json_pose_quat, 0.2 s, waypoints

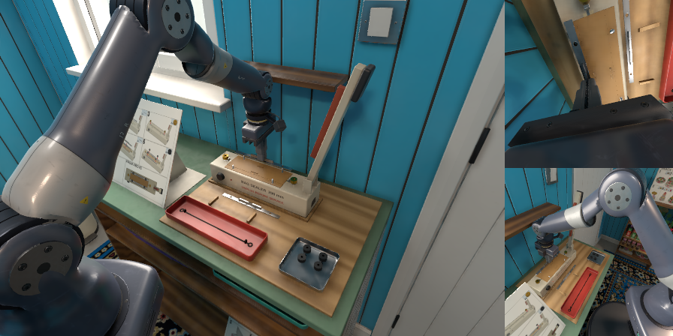R 554 -305 118, 4 -3 -100, -84 54 -5, 3. Base. Camera -168 -311 600, 81 4 -59, 1 -100 -6
{"arm": {"position": [0.554, -0.305, 0.118], "rotation": [0.012, -0.477, 0.878, -0.023], "gripper": 0.003}, "base": [0.000, 0.000, 0.000]}

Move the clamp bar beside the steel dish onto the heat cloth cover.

{"arm": {"position": [0.554, -0.305, 0.115], "gripper": 0.000}}
